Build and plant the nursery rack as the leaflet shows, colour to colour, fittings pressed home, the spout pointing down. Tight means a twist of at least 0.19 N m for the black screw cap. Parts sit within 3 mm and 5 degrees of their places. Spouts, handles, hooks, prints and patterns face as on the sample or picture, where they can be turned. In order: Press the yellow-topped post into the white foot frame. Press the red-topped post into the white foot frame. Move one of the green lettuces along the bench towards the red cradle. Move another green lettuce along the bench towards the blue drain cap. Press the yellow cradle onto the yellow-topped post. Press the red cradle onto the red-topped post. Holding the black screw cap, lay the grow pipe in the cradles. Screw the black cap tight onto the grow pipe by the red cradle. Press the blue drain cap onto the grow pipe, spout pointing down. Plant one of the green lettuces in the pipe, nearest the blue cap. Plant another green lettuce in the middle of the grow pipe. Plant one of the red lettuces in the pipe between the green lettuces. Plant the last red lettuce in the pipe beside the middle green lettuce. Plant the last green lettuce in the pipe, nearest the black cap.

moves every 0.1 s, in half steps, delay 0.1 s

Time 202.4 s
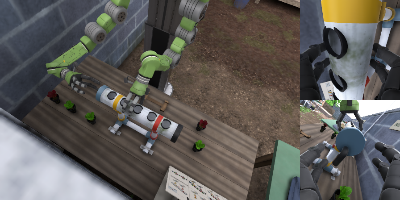C561 R441696377587496450461433436098t519443647i518557647m482557647r482443647e440678461 L497694346469574440539567563086t519552646i518449647m482449647r482551646e552694433

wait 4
Li500501500m500501500
hold
hold
hold
R499498503503502501500t500504500i500497500m500497500r500502500 L505488509t499503500i500497500m500497500r500503500
R496502505507506501500t500510500i500491500m500491500r500508500 L510474519t499504500i500496500m500496500r500504500
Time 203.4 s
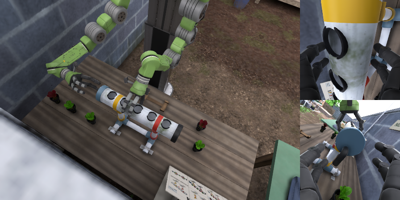C561 R441696377587497450461433436098t519443647i518557647m482557647r482443647e440678461 L497694346469574440539567563092t519554646i518446647m482446647r482554646e552694433

R489506508516512500500t500512500i500488500m500488500r500511500 L518452534e498490501
R483508511522516499500i500488500m500488500r500511500 L525436543501498502500t500495500i500503500m500503500r500496500e495488496
R480510513527520499500t500505500i500495500m500495500r500509500 L529430532505490509500t500489500i500509500m500510500r500489500
R478514514530524500500t500503500i500495500m500495500r500504500 L527436513508482516500t500487500i500511500m500512500r500487500
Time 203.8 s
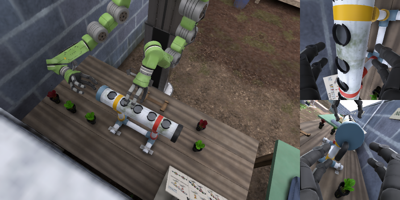C561 R438698378582503443455442432073t519455647i518544647m482544647r482454647e442680465 L501683353469574440537567564093t518554646i518445647m482445647r482555646e552692434

R475516513530526500500t500493500i500498500m500498500 L525452491511478521500i500511500m500512500r500488500
R476516510530526500500t500509500i500477497m500477497r500521497 L523464479511474526500i500504500m500505500r500495500
R476516510529526498500t500502500i500499500m500499500r500502500 L523472474511474526500t500498500i500505500m500505500r500496500
R476514510528528497500t500504500r500498500 L523474474510474527500t500503500i500508499m500508499r500491499
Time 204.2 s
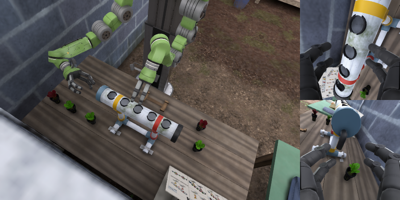C561 R432702380570517431442457431059t519458647i518533646m482533646r482466646e446683473 L505674350467573441514566574072t518543646i518455647m482456647r482543646e552687430

R477514512526528498500t500501500i500508501m500508501r500493501 L524476476510474527500t500481497i500537491m500536491r500465492
R475514513526528498500t499500500i500504500m500504500r500496500 L522478477511474528500t500496500i500505500m500505500r500495500
R477514512523530497500 L523482479511474528500t500501500i500491501m500491501r500510501
R477514512522532495500t500499500 L523484479511474528500t500508501r500519503
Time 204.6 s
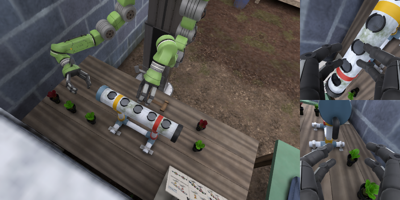C561 R426706382556530422428472437064t518460647i518540647m482540647r482460647e451686478 L510669345464571440488560579046t518535646i518473645m482474645r482526644e554684427

R477514512522532495500m500501500 L523488479511474526500
R476514510522532495500e524512519 L523490479510474527500i500497500
R476516510520532494500e523512517 L523490479511476528500
R476516510518534495500e525512516 L524494478511476528500
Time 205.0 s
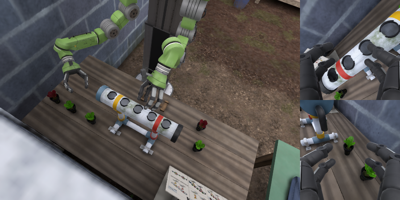C561 R420710384538541417414484452066t519459647i518541647m482541647r482459647e456688483 L514667340462569438462549578065t518541646i518459646m482460646r482540646e556683425

R476514510518534495500 L524496476511476528500
R479516511517536493500 L522500477512474527500
R479514511515536494500 L522500477512474527500
R478514510513536495500 L522502477510476527500
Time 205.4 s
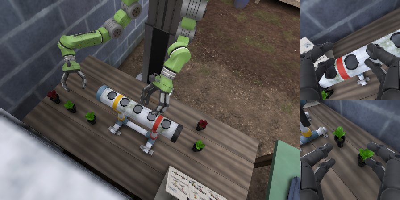C561 R414713386519550416404493474066t519459647i518541647m482541647r482459647e462690487 L518666335459566438440531573065t518541646i518459646m482460646r482541646e559682423

R476514510513536495500 L521506475511476528500
R476516510511536494500 L521510475512476527500
R478516510509534495500 L520510478511478526500
R481512508507532496500 L517510482510480522500
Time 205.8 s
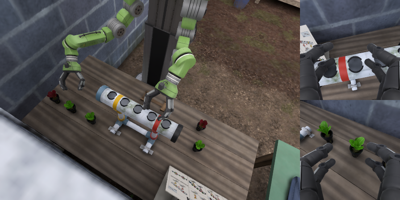C561 R409717388500557418400498499066t519459647i518541647m482541647r482459647e466690490 L522668329457564436423512563065t518541646i518459646m482460646r482541646e562682423

R486508508505524497500 L511508487507484517500
R492506506504514498500 L510504493504490512500
R497502504502506499500
hold
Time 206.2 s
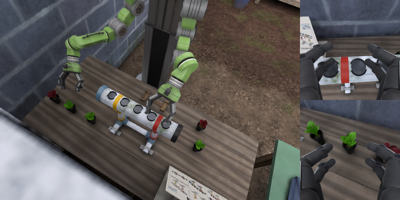C561 R406719389489560421401500514066t519459647i518541647m482541647r482459647e469690491 L525670326456562435417500556065t518541646i518459646m482460646r482541646e563683423

R501498502
hold
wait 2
R500506491504500500500
R499516478509500500500
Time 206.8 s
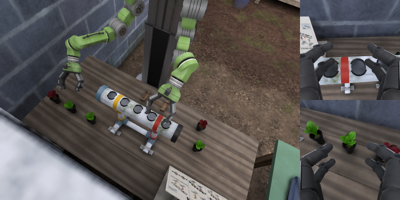C561 R406719389489560421401500514066t519459647i518541647m482541647r482459647e469690491 L525670326456562435417500556065t518541646i518459646m482460646r482541646e563683423

R498530462513500500500
R498542449519500497500t500501500i500499500m500499500r500501500
R497542443520502496500
R495538444520502499500
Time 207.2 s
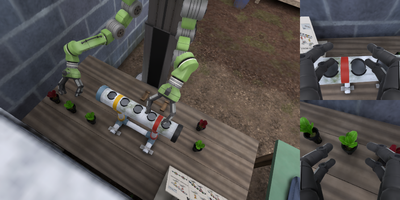C561 R405725382490567427401500514066t519459647i518541647m482541647r482459647e464689484 L525669326456562435417500556065t518541646i518459646m482460646r482541646e563683423

R495532453515500499500
R496526459511500499500t500502500i500498500m500498500r500502500
R496520471506500499500t500504500i500494500m500494500r500506500
R499514480t500501500i500499500m500499500r500501500
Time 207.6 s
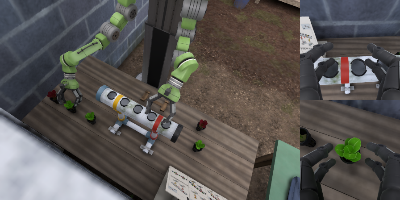C561 R404733371491576435401500514064t519460647i518540647m482540647r482460647e458685472 L525670326456562435417500556065t518541646i518459646m482460646r482541646e563683423

R500506491
Rt500499500
Rm500501500
Rt500503500i500497500m500497500r500503500
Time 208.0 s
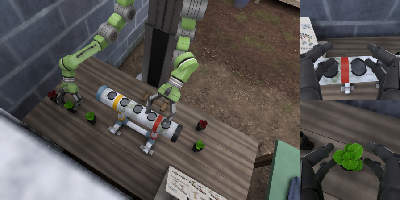C561 R403735368491577436401500514061t519462647i518538647m482538647r482462647e456684469 L525670326456562435417500556065t518541646i518459646m482460646r482541646e563683423

Rt500505500i500495500m500495500r500505500
Rt500505500m500495500r500505500
Rt500505500i500495500m500495500r500505500
Rt500502500i500497500
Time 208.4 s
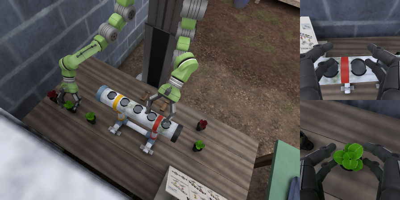C561 R403735368491576436401500514053t519466647i518535647m482535647r482466647e456684469 L525670326456562435417500556065t518541646i518459646m482460646r482541646e563683423

Rt500506499i500492499m500492499r500508499
Rt500501500i500499500m500499500r500501500
Rt500504499i500495499m500494499r500506499
Rt500499500i500501500m500499500r500501500
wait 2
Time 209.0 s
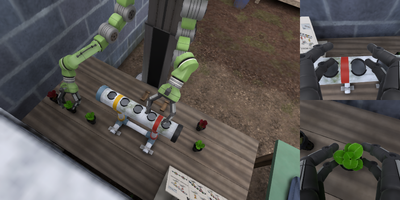C561 R403735368491576436401500514043t519470646i518529646m482531647r482469647e456684469 L525669326456562435417500556065t518541646i518459646m482460646r482541646e563683423

hold
hold
R498502501
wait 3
Rt500494500i500507501m500506500r500495500
Rt500492500i500508501m500509500r500492500
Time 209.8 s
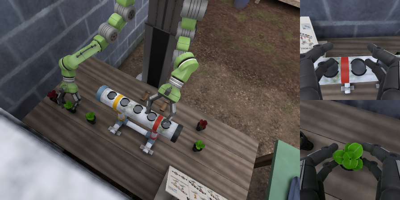C561 R403735368491576436401500514044t519470646i518530646m482531647r482469647e456684469 L525669326456562435417500556065t518541646i518459646m482460646r482541646e563683423

Ri500507500m500509500r500492500
Rm500504500r500496500
Rr500499500
Rm500499500
R500500500
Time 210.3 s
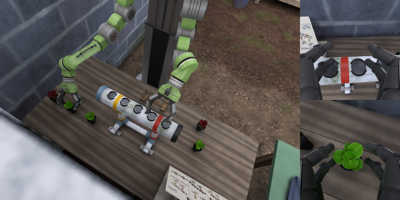C561 R403736368491576436401500514060t519462646i518538646m482539647r482461647e456684469 L525670326456562435417500556065t518541646i518459646m482460646r482541646e563683423

R501508497
R499514494
R499516494
R500510496
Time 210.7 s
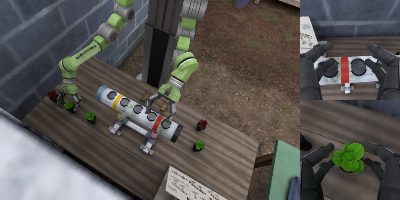C561 R403738367491576436401500514060t519462646i518538646m482538647r482461647e456684469 L525669326456562435417500556065t518541646i518459646m482460646r482541646e563683423

hold
hold
Rt500503500i500497500m500497500r500503500
Rt500505500i500495500m500495500r500505500
Rm500495500r500505500
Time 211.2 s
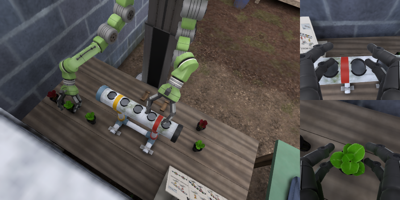C561 R403739367491576436401500514057t519463646i518537646m482537647r482463647e455684468 L525669326456562435417500556065t518541646i518459646m482460646r482541646e563683423

Rt500505500i500495500m500495500r500505500
Rt500501500i500498500m500498500r500502500
Rt500505500i500492499m500492499r500508499
Rt500501500i500499500m500498500r500502500
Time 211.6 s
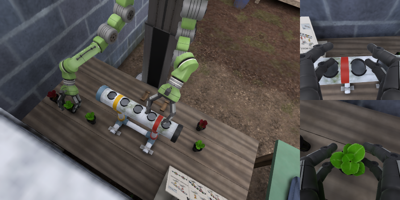C561 R403739366491576436401500514048t519468646i518532647m482532647r482467647e455684468 L525670326456562435417500556065t518541646i518459646m482460646r482541646e563683423

Rt500504499i500494499m500494499r500507499
Rt500499500i500502500m500499500r500501500
hold
Rt500499501m500498500r500501500
Ri500501501r500502500
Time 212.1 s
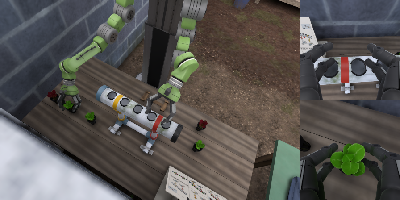C561 R403739366491576436401500514045t519469647i518530646m482532647r482468647e455684468 L525670326456562435417500556065t518541646i518459646m482460646r482541646e563683423

hold
R500496500
R500488500m500497500r500503500
R503472501r500503499
R507448496500498500500m500497499r500504499
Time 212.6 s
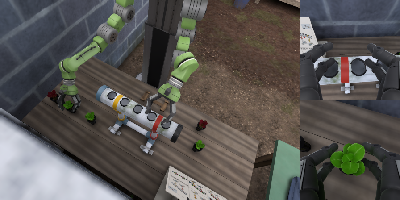C561 R403738366491576436401500514045t519470647i518530647m482531647r482468647e455684468 L525670326456562435417500556065t518541646i518459646m482460646r482541646e563683423

R516428487500496500500
R530416475502492499500m500496499
R540412465502488499500r500504499
R546410459500486500500
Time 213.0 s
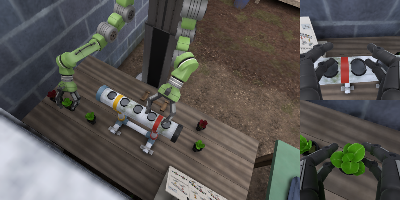C561 R407723362494577436401500510044t519470647i518530647m482531647r482469647e456680466 L525669326456562435417500556065t518541646i518459646m482460646r482541646e563683423

R549412460499486498500
R551412464499486498500r500504499
R553412467499486498500m500495499
R560414472499484498500
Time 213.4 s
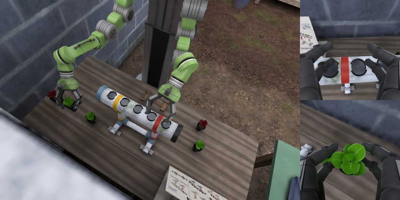C561 R417705354500576436400501500044t519470647i518530647m482531647r482469646e456672460 L525670326456562435417500556065t518541646i518459646m482460646r482541646e563683423

R562416476500484500500
R568418482500484500500
R571420489499484498500r500505500
R573422497499484498500
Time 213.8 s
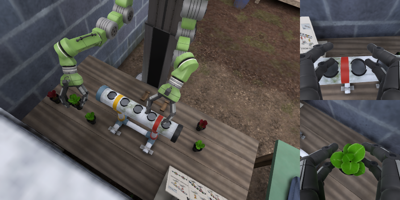C561 R431687349507576436401501489044t519470647i518530647m482531646r482469646e459664456 L525670326456562435417500556065t518541646i518459646m482460646r482541646e563683423

R577424504499484498500m500494500
R580426510499486498500e522476495
R581432516499486498500r500506499e520482496
R584438521499484498500m500494499
